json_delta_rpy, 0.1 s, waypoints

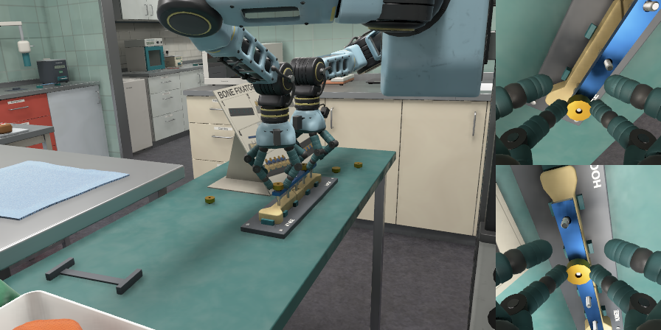R 328 -106 936, 0 0 -100, -98 21 0, 37, tips 19 -26 111, 19 26 111, -19 17 130, -19 -17 130. L 342 46 935, 0 0 -100, -87 -49 0, 36, tips 19 26 110, 19 -26 110, -19 -17 130, -19 18 131. Base. Camera -36 846 1239, 47 -84 -29, -88 -48 -5

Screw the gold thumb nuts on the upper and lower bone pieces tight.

{"right": {"position": {"x": -5.1, "y": 0.6, "z": -0.5}, "rotation": {"roll": -0.1, "pitch": 0.3, "yaw": -14.2}, "grip": 0.32, "thumb": {"thumb_x": 0.0, "thumb_y": -0.1, "thumb_z": 0.1}, "index": {"index_x": 0.0, "index_y": -1.1, "index_z": -0.3}, "middle": {"middle_x": 0.0, "middle_y": -17.0, "middle_z": -6.8}, "ring": {"ring_x": 0.0, "ring_y": 17.1, "ring_z": -6.9}}, "left": {"position": {"x": 0.8, "y": 1.0, "z": 0.4}, "rotation": {"roll": 0.0, "pitch": 0.1, "yaw": -0.1}, "thumb": {"thumb_x": 0.0, "thumb_y": -0.5, "thumb_z": -0.1}, "index": {"index_x": 0.0, "index_y": -0.7, "index_z": 0.1}, "middle": {"middle_x": 0.0, "middle_y": 17.5, "middle_z": -7.2}, "ring": {"ring_x": 0.0, "ring_y": -18.3, "ring_z": -7.3}}, "base": {"forward": 0.7, "left": -0.4, "turn_left": 0.0}}
